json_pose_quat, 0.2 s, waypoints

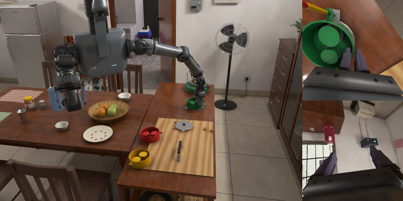R 674 -225 621, 78 0 -62, 0 100 0, 94. L -53 773 64, -1 0 -100, 100 5 -1, 16. Base. Camera 1742 -196 1144, -85 26 -46, 31 95 -3
{"right": {"position": [0.674, -0.225, 0.621], "rotation": [0.435, -0.001, 0.900, -0.001], "gripper": 0.094}, "left": {"position": [-0.053, 0.773, 0.064], "rotation": [0.005, -0.690, -0.724, 0.002], "gripper": 0.016}, "base": [0.000, 0.000, 0.000]}

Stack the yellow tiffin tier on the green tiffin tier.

{"left": {"position": [-0.048, 0.766, 0.087], "rotation": [0.004, -0.688, -0.726, 0.003], "gripper": 0.024}}
